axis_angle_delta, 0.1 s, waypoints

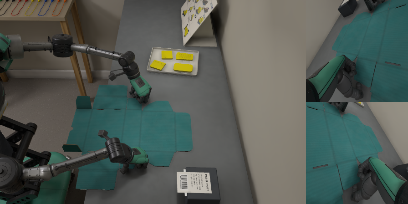R 683 -173 -7, -12 -10 -99, 73 66 -16, 10, tips 13 14 107, 20 35 72, 6 44 74, -10 40 66, -21 39 59. L 680 170 -7, -11 9 -99, -74 66 14, 10, tips 13 -15 107, 20 -35 72, 6 -44 74, -10 -40 66, -22 -39 60. Base. Camera 786 -731 973, -3 68 -73, 100 3 -1

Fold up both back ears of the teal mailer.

right position: 0.1 0.3 0.6; rotation: 0.63 -0.67 0.39 1.1; gripper: 0.9; thumb: 0.3 0.1 0.0; index: 0.0 0.0 -0.1; middle: 0.0 0.0 0.0; ring: 0.0 0.0 0.1; little: 0.0 0.0 0.0
left position: 0.1 -0.4 0.6; rotation: -0.93 -0.37 -0.07 0.9; gripper: 0.9; thumb: 0.3 0.0 0.1; index: 0.0 0.0 0.0; middle: 0.1 0.0 0.1; ring: -0.1 0.0 0.0; little: 0.1 0.1 0.0
base: 0.0 0.0 0.0
